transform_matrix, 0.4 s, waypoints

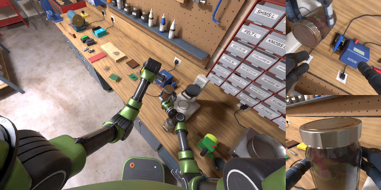R 622 -146 179, 99 -6 -14, -7 -100 0, 69, tips 0 -41 145, 12 44 146, -12 45 146. L 661 -64 289, 28 -50 -82, 50 81 -32, 81, tips 0 49 145, 12 -49 146, -12 -48 147. Camera 106 4 919, 55 4 -84, 8 -100 0
right matrix: 0.143 -0.066 0.988 0.622 -0.012 -0.998 -0.065 -0.146 0.990 -0.002 -0.143 0.179; gripper: 0.069; thumb: 0.000 -0.041 0.145; index: 0.012 0.044 0.146; middle: -0.012 0.045 0.146
left matrix: -0.819 0.501 0.281 0.661 0.323 0.806 -0.496 -0.064 -0.475 -0.315 -0.822 0.289; gripper: 0.081; thumb: 0.000 0.049 0.145; index: 0.012 -0.049 0.146; middle: -0.012 -0.048 0.147

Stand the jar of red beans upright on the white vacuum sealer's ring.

right matrix: 0.137 -0.212 0.968 0.609 -0.030 -0.977 -0.210 -0.259 0.990 0.000 -0.140 0.144; gripper: 0.054; thumb: 0.000 -0.007 0.135; index: 0.012 0.015 0.141; middle: -0.012 0.015 0.141
left matrix: -0.865 0.293 0.408 0.637 -0.022 0.790 -0.613 -0.108 -0.501 -0.539 -0.677 0.307; gripper: 0.080; thumb: 0.000 0.050 0.145; index: 0.012 -0.048 0.146
